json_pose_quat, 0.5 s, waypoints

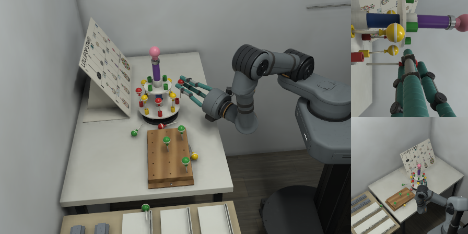R 580 -127 147, 76 -65 11, 41 59 70, 24. Base. Camera 522 1007 906, 6 -77 -63, -100 -4 -4
{"arm": {"position": [0.580, -0.127, 0.147], "rotation": [0.744, 0.451, 0.493, 0.026], "gripper": 0.024}, "base": [0.000, 0.000, 0.000]}

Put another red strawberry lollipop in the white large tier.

{"arm": {"position": [0.585, -0.129, 0.146], "rotation": [0.744, 0.451, 0.492, 0.027], "gripper": 0.016}}
